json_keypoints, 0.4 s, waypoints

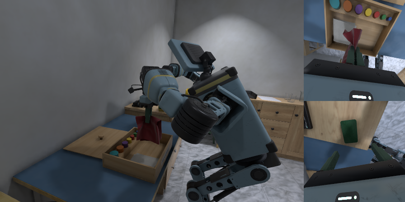R 442 -216 201, 0 -1 -100, -89 -45 0, 100. L 368 366 203, 1 -1 -100, 0 -100 1, 4. Base. Camera 141 978 462, 32 -91 -25, -94 -34 5
{"right": {"points": [442.1, -214.4, 320.5, 495.7, -188.8, 200.3, 389.1, -243.0, 200.7]}, "left": {"points": [366.9, 367.0, 322.9, 367.9, 354.1, 203.0, 368.0, 377.8, 202.8]}, "base": [0.0, 0.0, 0.000]}

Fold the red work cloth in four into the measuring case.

{"right": {"points": [442.0, -214.2, 320.6, 495.6, -188.7, 200.4, 389.1, -242.9, 200.8]}, "left": {"points": [366.8, 366.9, 320.0, 367.8, 355.9, 200.1, 367.9, 375.9, 199.9]}, "base": [-0.1, -0.1, 0.000]}
